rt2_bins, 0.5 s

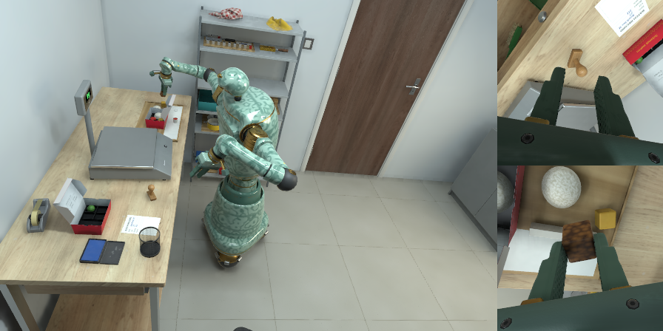R 378 -600 153, 6 -21 -98, 13 -97 22, 29. L 432 358 233, 51 -21 -83, 85 22 47, 31. Base. Camera 780 1415 1157, -39 -70 -60, -91 38 15

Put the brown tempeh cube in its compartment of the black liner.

0 179 162 145 89 93 181 191 128 128 128 128 128 128 183 128 128 128
